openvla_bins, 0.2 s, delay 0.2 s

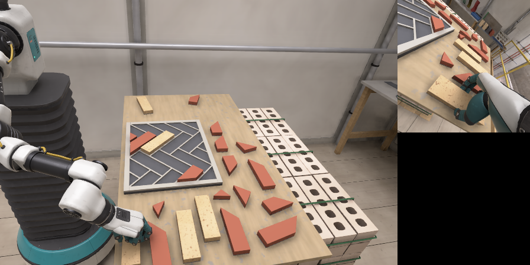R -196 304 758, -8 82 57, 98 -5 21, 44, tips 15 17 124, 24 76 125, 6 76 125, -10 40 62, -21 39 56. Base. Camera 1616, 8 -82 -57

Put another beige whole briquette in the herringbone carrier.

130 115 121 127 128 128 77 128 128 128 128 128 128 128 128 128 128 128 127 128 128 127 128 128 128
